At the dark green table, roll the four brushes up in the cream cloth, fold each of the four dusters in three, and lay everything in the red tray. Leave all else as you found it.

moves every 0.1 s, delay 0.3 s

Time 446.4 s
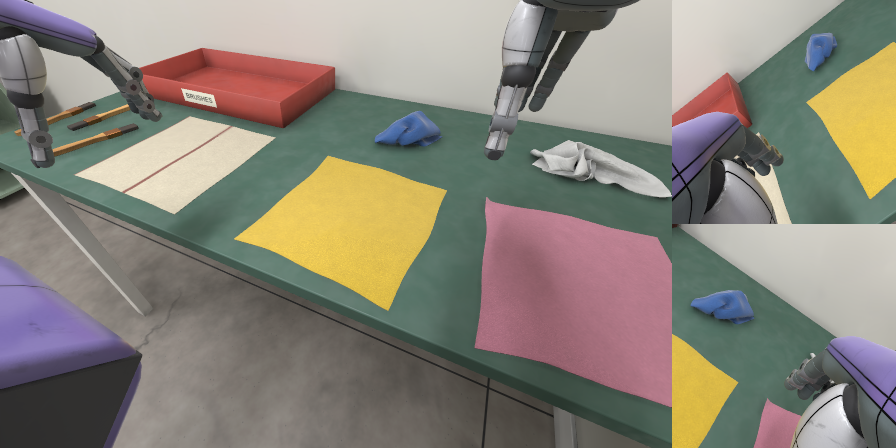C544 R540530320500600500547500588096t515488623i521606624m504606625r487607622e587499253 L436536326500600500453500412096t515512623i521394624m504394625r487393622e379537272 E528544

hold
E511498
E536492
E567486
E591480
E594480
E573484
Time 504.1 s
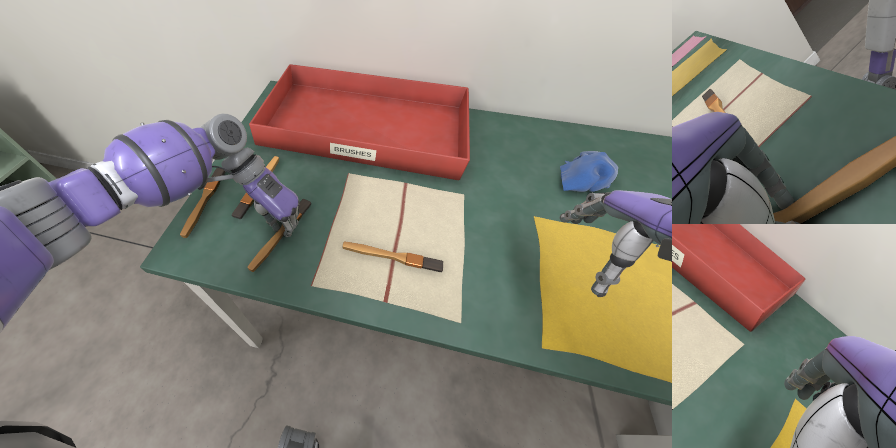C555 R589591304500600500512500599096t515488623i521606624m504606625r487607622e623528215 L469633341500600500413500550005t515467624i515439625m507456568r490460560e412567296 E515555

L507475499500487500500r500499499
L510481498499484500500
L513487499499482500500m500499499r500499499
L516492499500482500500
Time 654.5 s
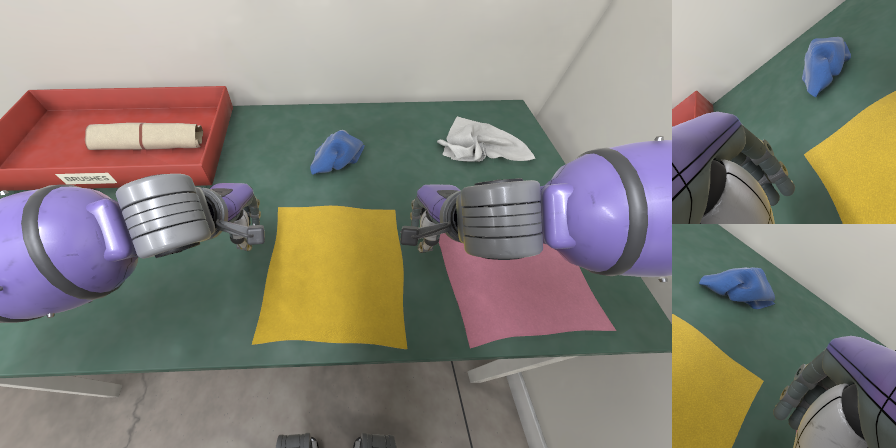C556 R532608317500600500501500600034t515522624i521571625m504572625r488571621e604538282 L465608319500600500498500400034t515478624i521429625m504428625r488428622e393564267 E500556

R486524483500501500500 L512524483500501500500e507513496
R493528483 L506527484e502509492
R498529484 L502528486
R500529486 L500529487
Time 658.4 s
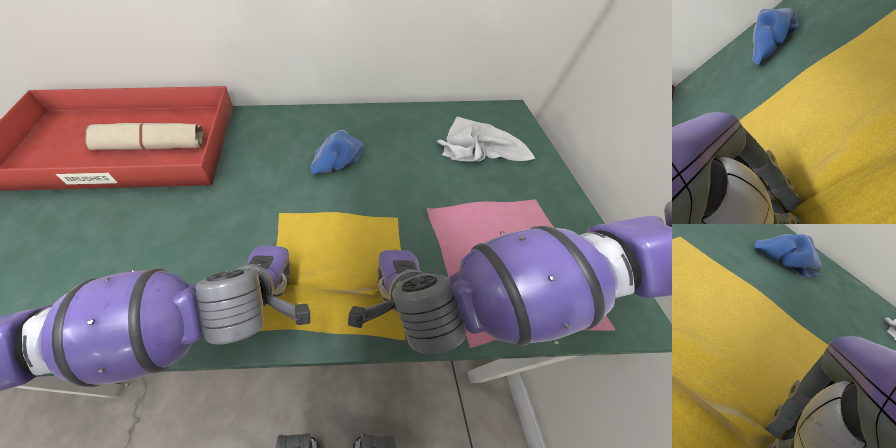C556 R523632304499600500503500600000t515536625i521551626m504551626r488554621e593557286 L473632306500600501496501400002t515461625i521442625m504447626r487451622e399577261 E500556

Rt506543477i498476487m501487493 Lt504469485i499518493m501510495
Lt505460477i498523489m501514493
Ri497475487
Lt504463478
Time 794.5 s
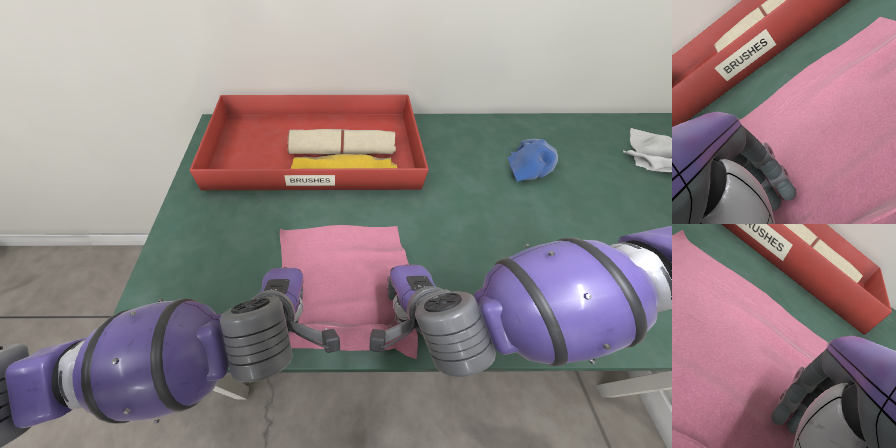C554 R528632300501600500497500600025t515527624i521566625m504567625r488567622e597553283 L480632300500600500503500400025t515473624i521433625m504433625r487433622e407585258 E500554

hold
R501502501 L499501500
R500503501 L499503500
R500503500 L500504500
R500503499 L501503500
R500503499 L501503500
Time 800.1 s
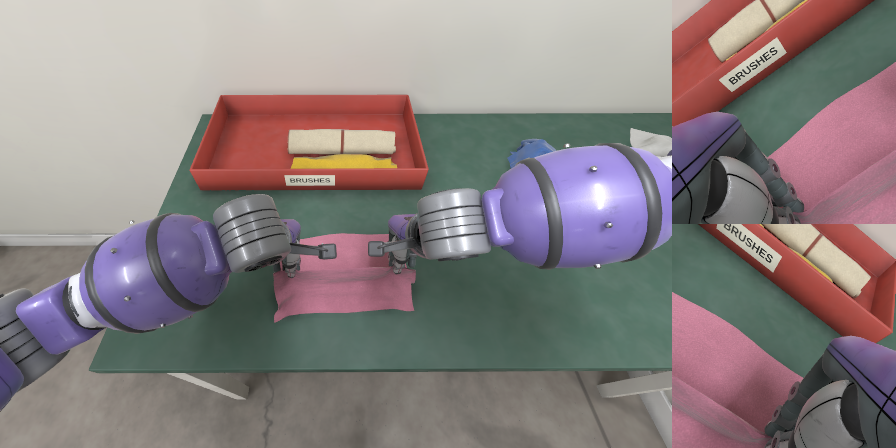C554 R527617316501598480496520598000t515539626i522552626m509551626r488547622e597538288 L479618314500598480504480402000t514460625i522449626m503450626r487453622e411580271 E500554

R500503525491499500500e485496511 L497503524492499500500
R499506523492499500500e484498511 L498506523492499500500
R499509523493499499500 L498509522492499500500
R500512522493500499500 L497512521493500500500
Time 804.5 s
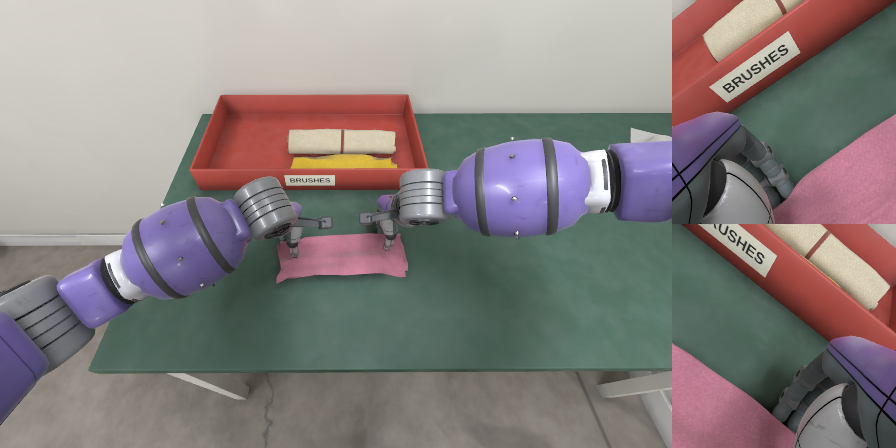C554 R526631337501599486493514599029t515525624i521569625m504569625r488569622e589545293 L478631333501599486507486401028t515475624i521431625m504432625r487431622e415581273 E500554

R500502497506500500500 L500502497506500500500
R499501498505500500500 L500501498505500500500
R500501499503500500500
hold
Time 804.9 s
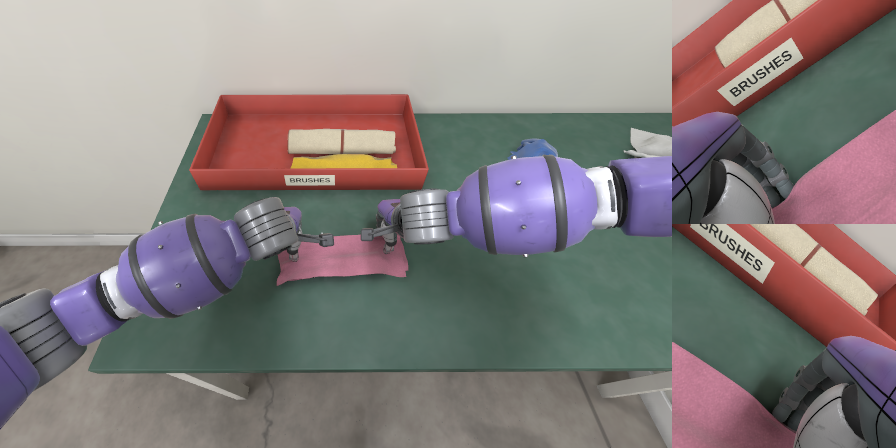C554 R526631336500600496493504600029t515525624i521569625m504569625r488569622e591547291 L478632331500600496507496400028t515475624i521431625m504432625r487431622e413582270 E500554

hold
R500500500
hold
R500501500 L500502500
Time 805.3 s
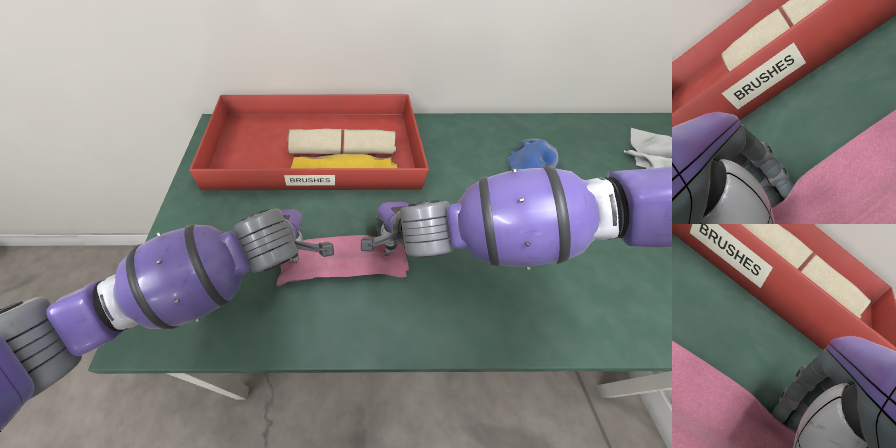C554 R526632335500600500493500600029t515525624i521569625m504569625r488569622e591548290 L478632331500600500507500400028t515475624i521431625m504432625r487431622e413583269 E500554

R500503500 L500503500
R500504500 L500504500
R500504500 L500503500
R500504500 L500504500
hold
L500503500
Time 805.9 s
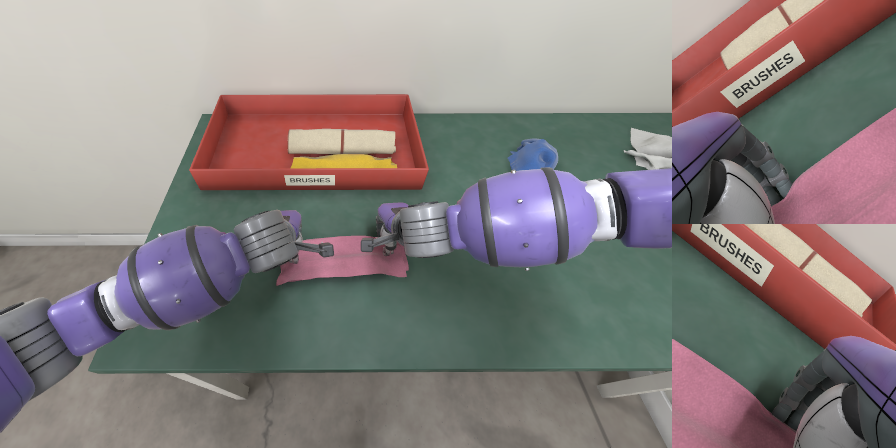C554 R526633336500600500493500600029t515525624i521569625m504569625r488569622e591548291 L478633331500600500507500400028t515475624i521431625m504432625r487431622e413583269 E500554

Rt501500500
hold
Lt501500501
Rt501502501i500497500m500497500r500497500 Lt501499501i500503500m500502500r500503500
R501503499t501504500i500495500m500495500r500495500 L500503499t501496500i500505500m500505500r500505500
R501503498t501505500i500495500m500495500r500495500 L500503498t501495500i500505500r500505500
R501503498t501506500i500494500m500495500r500495500 L500503498t501495500i500506500m500505500r500505500
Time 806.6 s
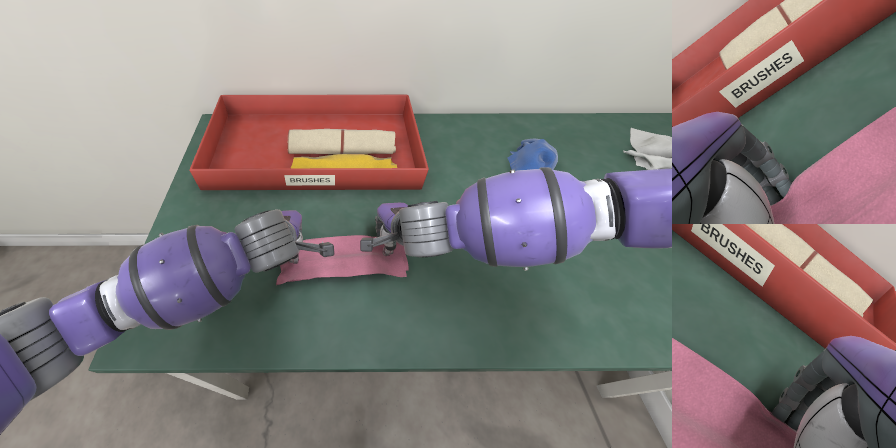C554 R525633336500600500493500600029t514525624i521568625m504569625r488569622e591548291 L478633331500600499507499400028t514475624i521432625m504432625r487431622e413583269 E500554

R501503498i500494500m500495500r500495500 L499503498t501495500i500506500m500505500r500505500
R501503498t501505500i500494500m500494500r500494500 L499503497t501495500i500506500m500505500r500506500
R501503498t500506500i500493500m500494500r500494500 Lt501494500i500507500m500505500r500506500
R501503498t500506500i500493500m500494500r500494500 L500504498t501494500i500507499m500505500r500506500
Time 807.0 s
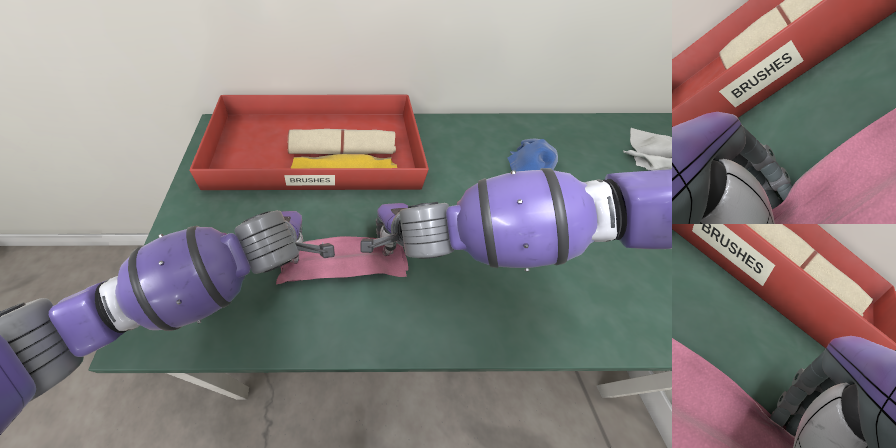C554 R526632335500600500493500600019t515529625i521562626m504562626r488562622e591548291 L478632331500600499507499400019t514472625i521438626m504438625r487438622e413583269 E500554

R501504498t500506499i500492499m500494499r500494500 L500504498t501493500i500508499m500505500r500506500
R501504498t501507499i500491498m500494499r500494500 L499504498t501498499i500509499m500506500r500506500
R501503499t501502499i500492498m500494499r500494500 L499503499m500506499r500506500
Rm500495500r500495499 Li500508498m500506499r500505500
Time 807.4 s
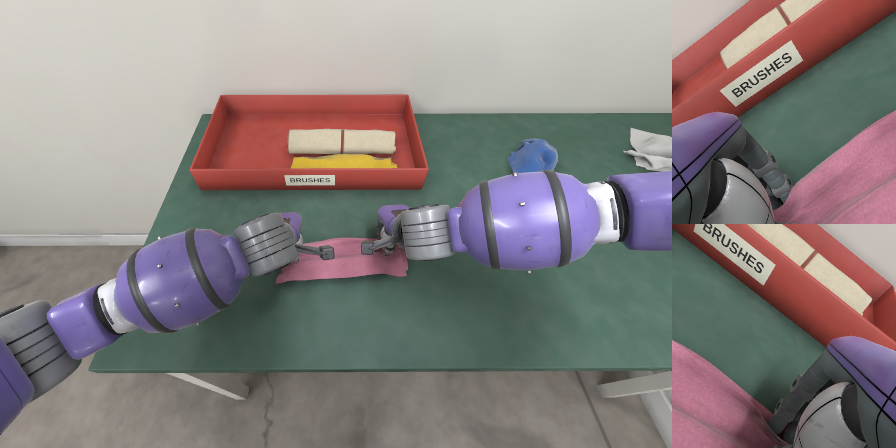C554 R526632334500600500493500600008t514533625i521556627m504555626r488555622e591548290 L478632330500600500507500400010t514468625i521443626m504443626r487445622e413583268 E500554

Rt500503499i500497499m500498499 Lm500506500
Rt502518494i499491496m501496497 L500503499t501492498i499506498m500502499
Rt504532487i498484492m501493495 Lt503476492i498513494m501505496
R500503500t505540479i497478488m501489493 Lt505463484i497521490m501509494
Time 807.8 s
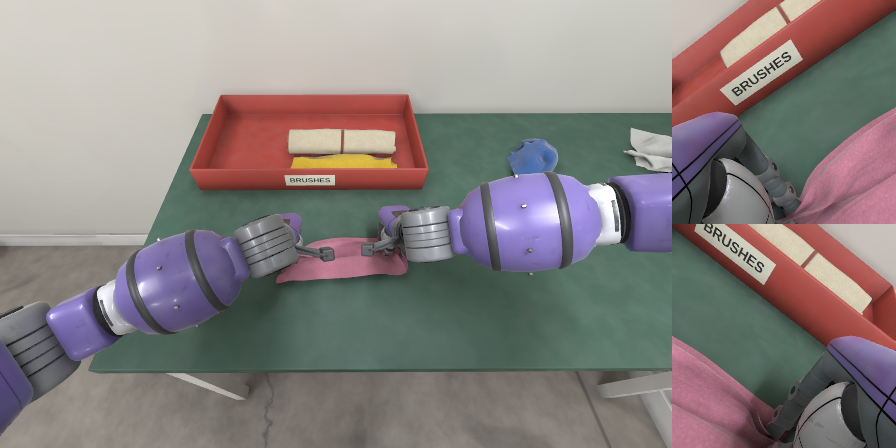C554 R526632334500600500493500600002t515533625i521550626m504551626r488548622e592548290 L478632329500600500507500400004t515468624i521449626m504449625r487452622e413583268 E500554

R500503500t505539480 Lt506461481i498523488m501512494
L499503500m500512493
Rm500487493r500499500 Lt505462480i497525487m500513493
Ri497476488
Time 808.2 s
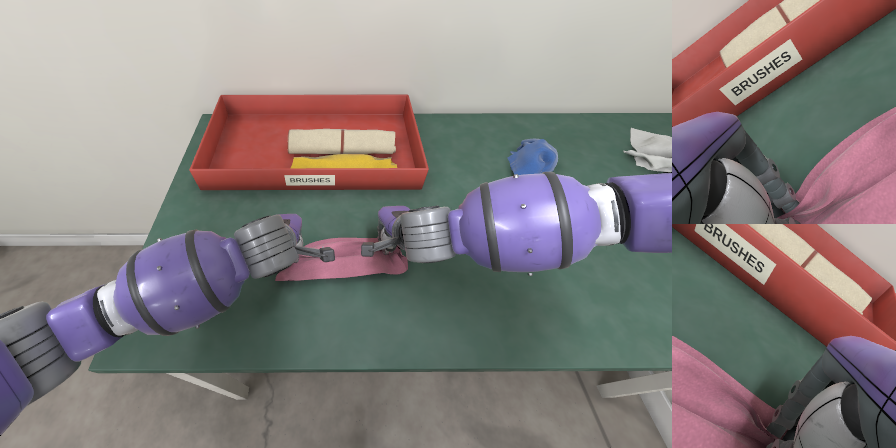C554 R526633334500600500493500600000t515536624i521551625m504552626r488547621e592549290 L478633329500600500507500400000t515465624i521450626m505449625r487453622e413584268 E500554

Rm502486493
Rt506539480 Lt506461480
Ri497475488 Lm504513494
hold
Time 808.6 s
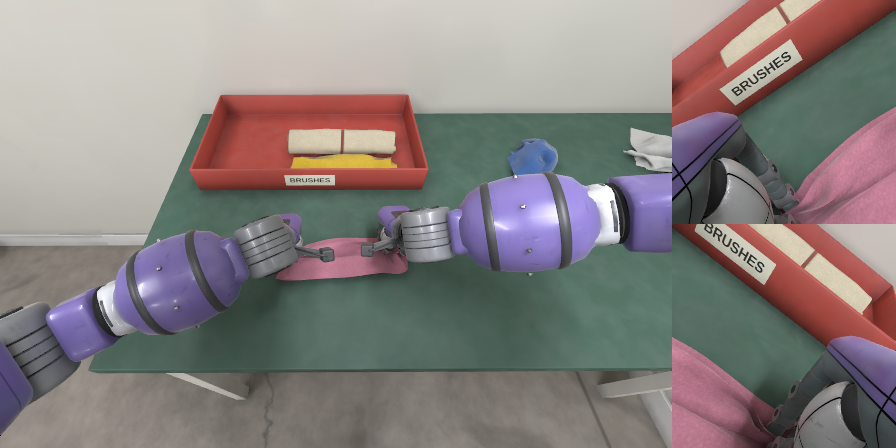C554 R525633334500600500493500600000t515537624i521551626m501552625r487547622e591549290 L478633329500600500507500400000t514464624i521450626m501450625r487454622e413584268 E500554

Rt506540479i497475487m504486493 Lm504513493
R501504500 Lm504513493
Lt505460479
hold
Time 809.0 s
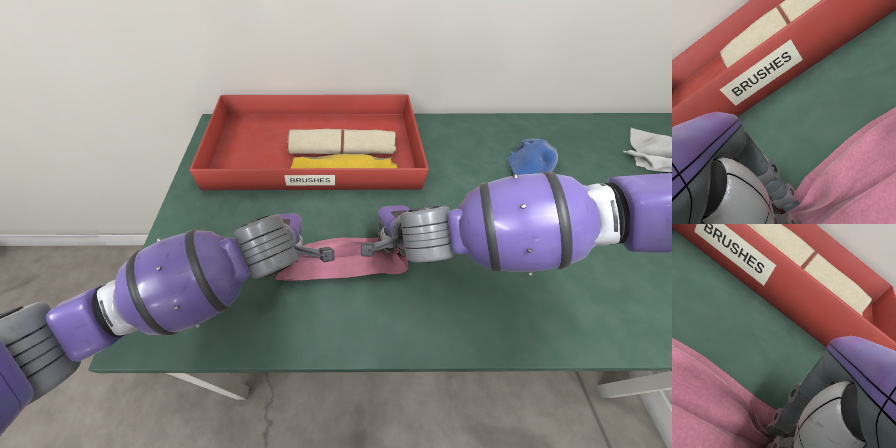C554 R525632334500600500493500600000t515536625i521550626m501552626r487547622e592549290 L478633329500600500507500400000t515464624i521450626m502450626r487454622e413583268 E500554

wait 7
R501501500499500500500 L500501501499500500500
R501498501497500500500 L500498502497500500500
R500495503496500499500 L500494503496500500500
R500491505495500499500 L499490504495500500500
R500489505495500500500 L499489505495500500500t505460479
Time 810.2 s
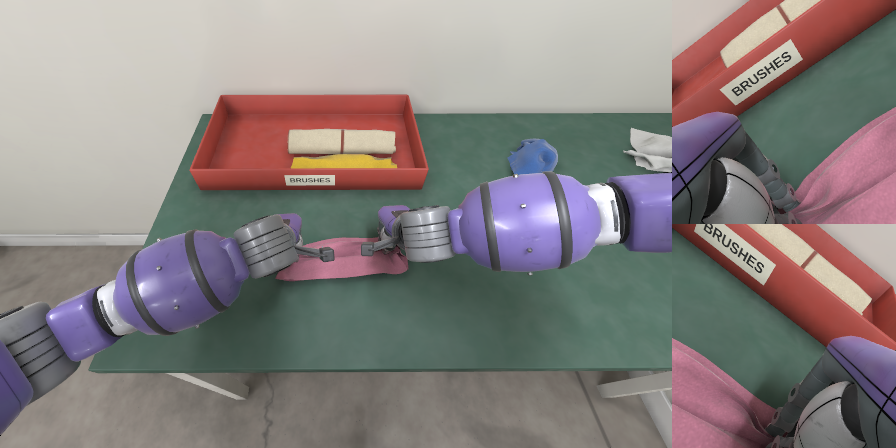C554 R526632334500600499493501600000t515537625i521550626m503552626r487547622e592548290 L478632329500600499507499400000t515464624i521450626m502451626r487453622e413583269 E500554

R500489504495500500500 L500489505495500500500
R500490503495500500500 L500490503495500500500
R499491504496500500500 L500492503496501500500
R499493503497500500500 L500493503497501500500m503512493
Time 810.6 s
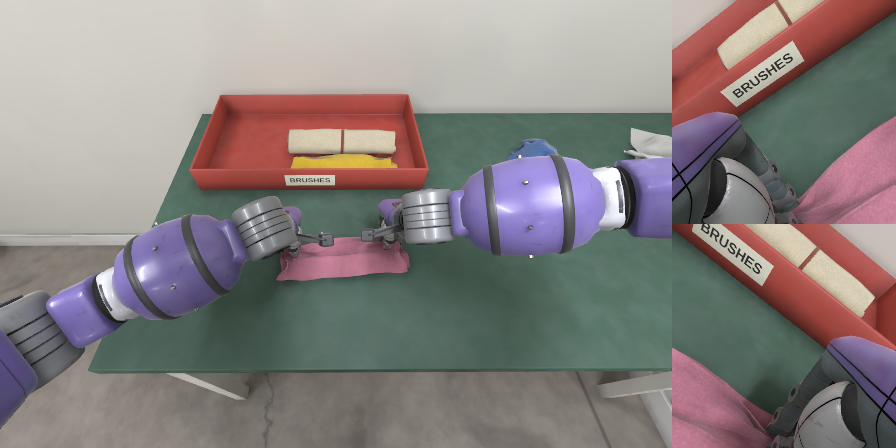C554 R526629335501600493493507600000t515537625i521550626m503552626r487547622e591545291 L478629330500600493507493400000t516464625i521450626m502451626r487453622e414582271 E500554

R500495502498500499500 L500495502498500500500
hold
R500499500499500500500
hold
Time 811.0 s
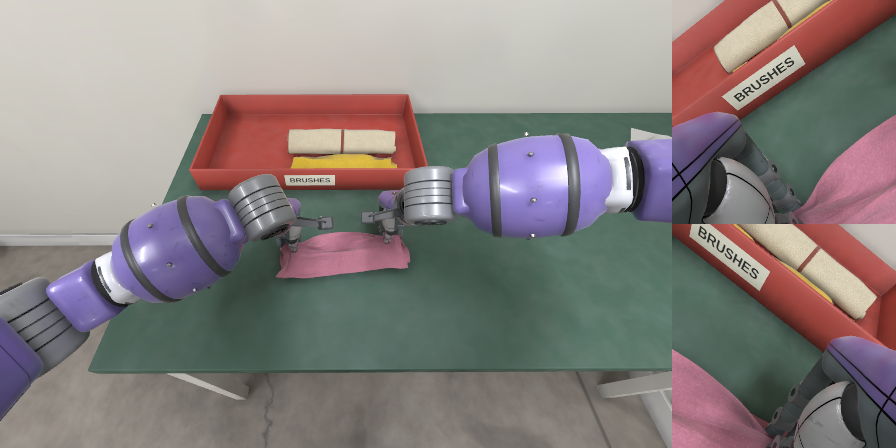C554 R525625336501599487493513599000t515537625i521550626m503552626r487547622e591541292 L478625332500599487506487401000t516464625i521450626m504451626r487453622e414580274 E500554

hold
Lm500513493
hold
R500501500
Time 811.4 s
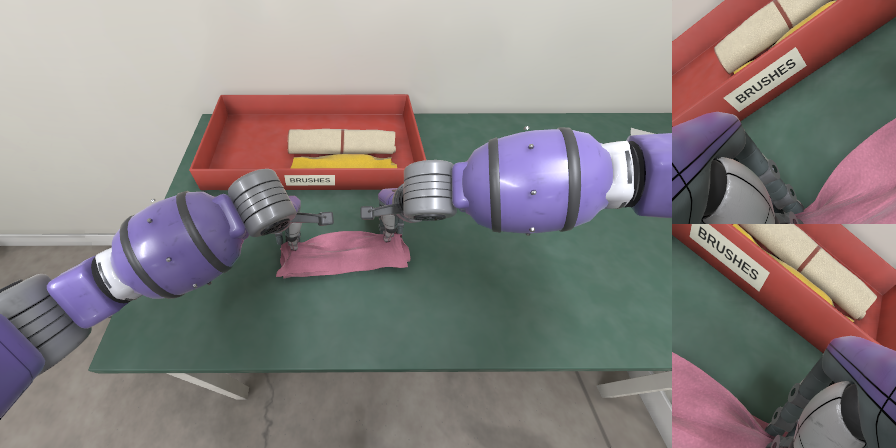C554 R525624336501599486493514599000t515537625i521550626m503552626r487547622e591541293 L478625332500599486506486401000t516465625i521451625m505451626r487453622e415580274 E500554

hold
hold
R500500500498500500500e497495502 L500500500497500500500
R500500500495500499500 L500499500495500500500
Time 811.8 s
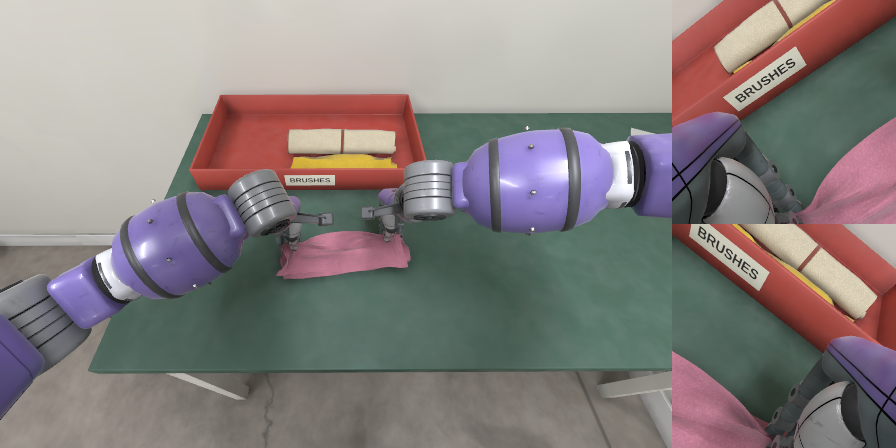C554 R525625336501599486493514599000t515537625i521550626m503552626r487547622e591541293 L478625332500599486506486401000t516464625i521451625m503454625r487453622e415580274 E500554

R500499501492500499500 L500498501492500499500
R500501500489500499500 L500500501489500499500
R500499500487500500500 L500499501487500499500
R500499500487500499500 L500499501487500499500
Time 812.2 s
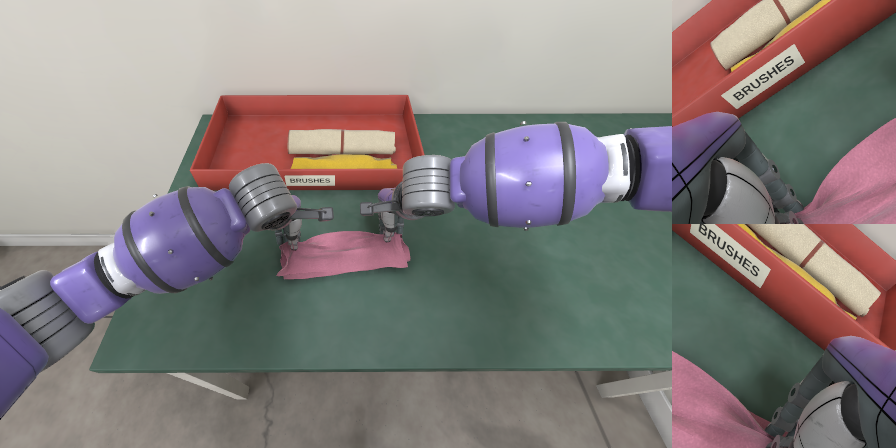C554 R526625336502598480494520598000t515537625i521550626m503552626r487547622e589540294 L478625332501598480506480402000t516464625i521451625m503454625r487453622e416579276 E500554

R499499500487500499500 L500499501487500499500
R499499500487500499500 L499499500487500499500
R500500499487500499500 L500499501488500499500
R500500500488500499500 L500499501488500499500
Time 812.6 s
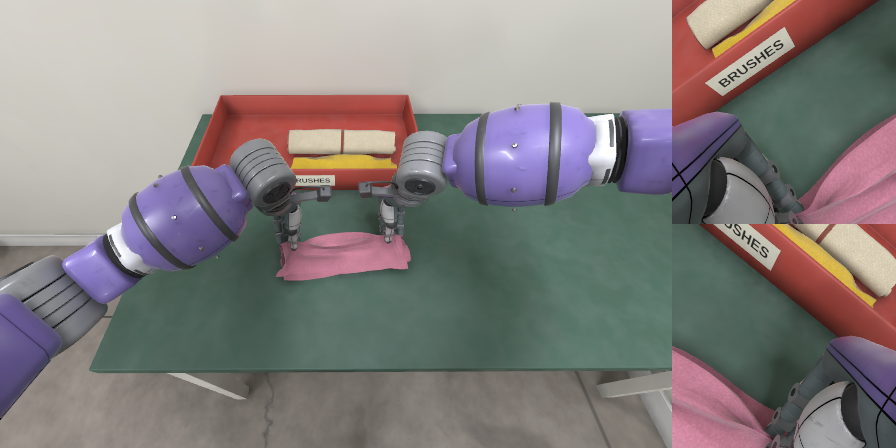C554 R526625336503593464494536593000t515537624i521551626m503552626r487547622e586538296 L478624331502593464506464407000t516464625i521451625m503454625r487453622e418578279 E500554

R499500500489500499500 L500499500488500499500
R500499500490500500500 L499500500489500499500
R500500499492500500500 L500500501492500500500
R500500499494500499500 L500500500495500500500
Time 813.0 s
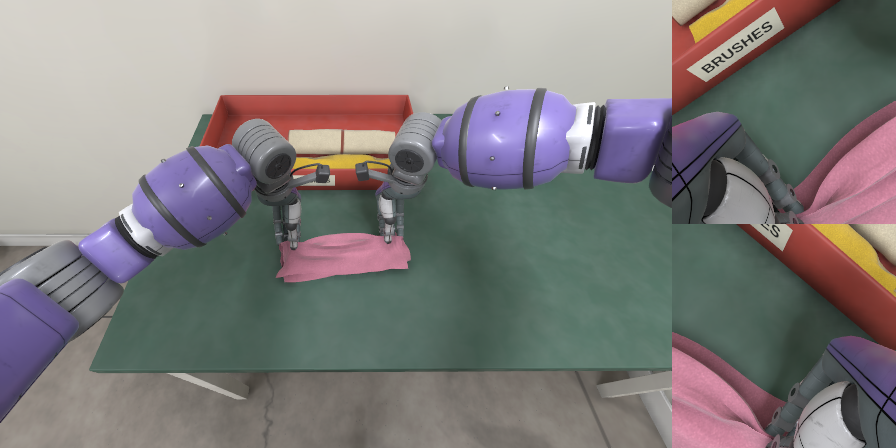C554 R525624335504584446495554584000t515537624i521551626m503552626r487547622e581539299 L478623331504584446505446416000t516464625i521451625m503454625r487453622e423576284 E500554

R500500499496500499500 L500500500497500500500
R500500500e497497502 L500500500
hold
hold
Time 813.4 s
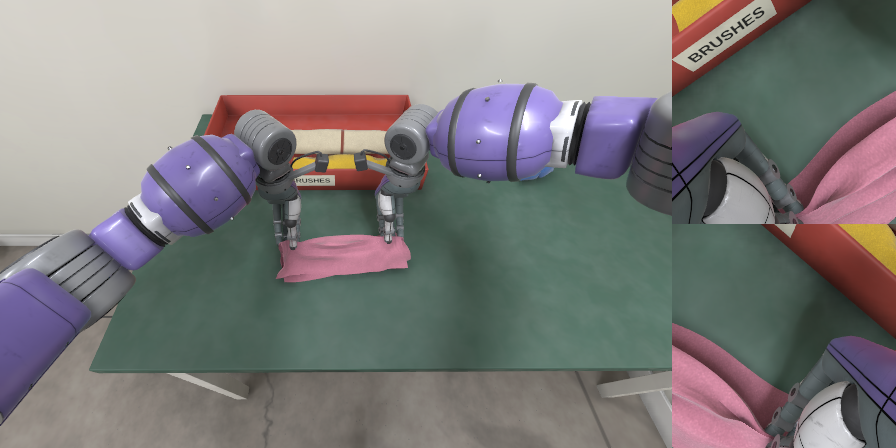C554 R525624334504579439495561579000t515537624i521551626m503552626r487547622e578540299 L478623331504579439505439421000t516464625i521450625m503453625r487453622e425575285 E500554

hold
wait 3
R500502502503500500500 L500502501502500500500
R500503503506500501500 L500503503505500500500
R500505503508500501500 L500506504508500501500e492501496
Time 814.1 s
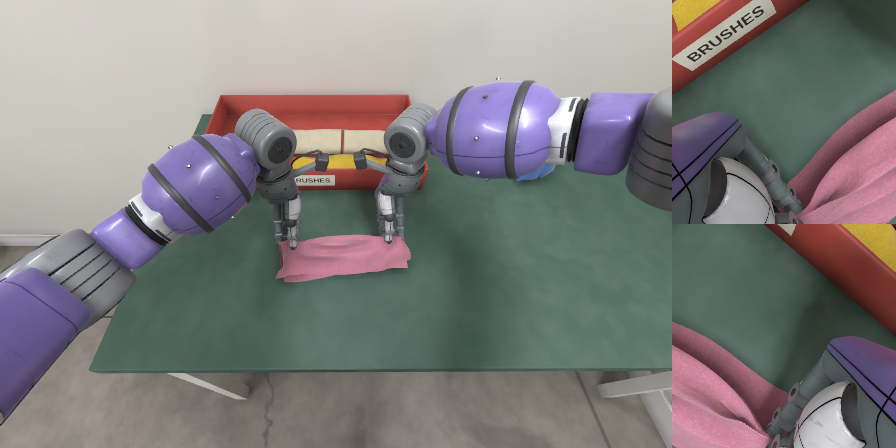C554 R525624334504579439495562579000t515537624i521551626m503552626r487547622e578539300 L478623331504579439505439421000t516464625i521450625m503453625r487453622e426575286 E500554

R500506504510500501500 L500507504511500501500
R500506504512500501500 L499507504512500501500
R500506503512500501500 L500507503512500500500
R500507501512500501500 L500508502512500500500
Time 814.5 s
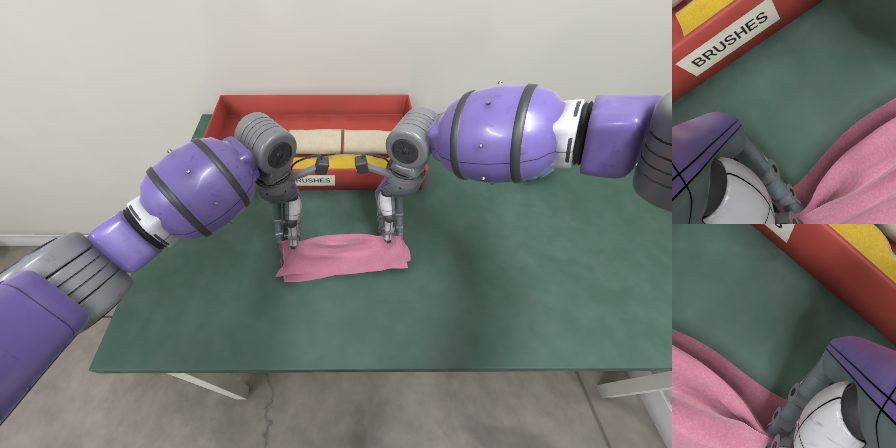C554 R525625335503584446495554584000t515537624i521551626m503552626r487547622e580539299 L478625332503584446505446416000t516464625i521450625m503453625r487453622e423575284 E500554

R501508501511500501500 L500508502512500501500
R501507501511500501500 L500507501511500501500
R500507500510500500500 L499506500509500501500
R500505499507500500500e502501498 L499505500507499500500
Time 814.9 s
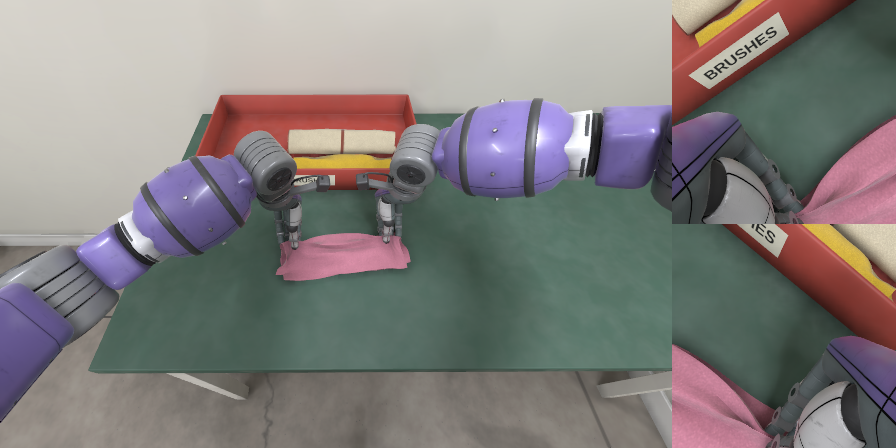C554 R525628337502592461494539592000t515538624i521551626m503552627r487547622e584540297 L478628334503592461506461408000t516464625i521451625m503453625r487453622e420578280 E500554

R500503500505500501500 L500503500505500500500
hold
L500501500501500500500
hold
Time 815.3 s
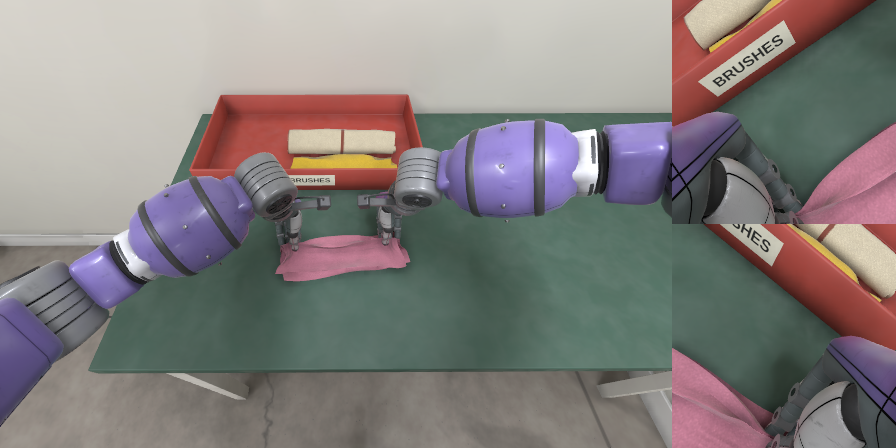C554 R526631338502596473494527596000t515538624i521551626m503552627r487547622e585541296 L477631335502596473507473404000t516464625i521451625m503453625r487453622e418579277 E500554

hold
hold
R500501499503500499500t505538480 L500500499503500500500t504461480m502510494
R499501498506500499500t503528486i498484492m502492494r500505501 L500501499506500501500t502471487i498516492m501503496r500495500
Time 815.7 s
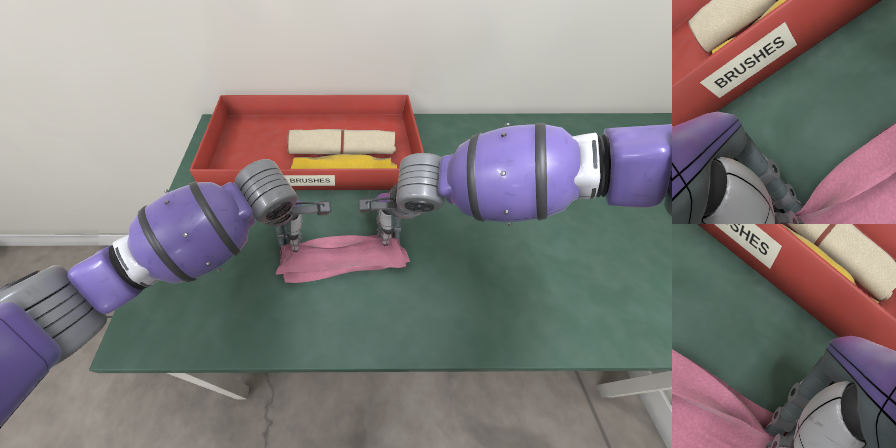C554 R525631338501597474493526596000t515538624i521551626m503552627r487547622e586541296 L477631335502597474506474404000t516464625i521451625m503453625r487453622e418580277 E500554

R499500498508500500500t501508496i500501498m501504497r500511501 L500501499508500501500t500491496i500498499m500490500r500487500
R500500499509500501500t500492500i499513501m501511499r500516501 L500500499509500501500t499506499i500486500m500486500r500484500
R500500500510500501500t499489501i499514500m500512500r500510499 L500500500509500500500t499510500i499486499m501486500r500490500
R500500502510500500500t499487501i499512499m500509500r500508499 L500500501509500500500t499512501i499487500m501489500r500493500
